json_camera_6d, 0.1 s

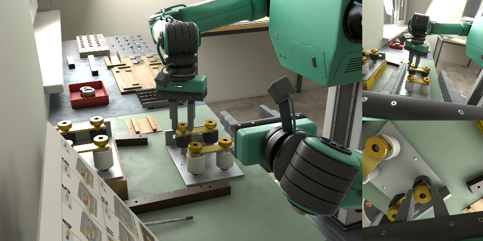R 4 11 978, 3 91 41, -96 -8 25, 28. L 104 -8 662, -27 -35 90, 96 -15 23, 58. Base. Camera 504, -3 -91 -42
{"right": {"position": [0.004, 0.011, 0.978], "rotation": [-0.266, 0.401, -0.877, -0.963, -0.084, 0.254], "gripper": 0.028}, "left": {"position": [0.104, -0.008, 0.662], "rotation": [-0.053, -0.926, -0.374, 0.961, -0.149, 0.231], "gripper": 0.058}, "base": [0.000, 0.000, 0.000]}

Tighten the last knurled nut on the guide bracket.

{"right": {"position": [0.004, 0.010, 0.979], "rotation": [-0.709, 0.314, -0.631, -0.704, -0.269, 0.657], "gripper": 0.020}, "left": {"position": [0.105, -0.008, 0.662], "rotation": [-0.053, -0.926, -0.374, 0.961, -0.149, 0.232], "gripper": 0.058}, "base": [0.000, 0.000, 0.000]}
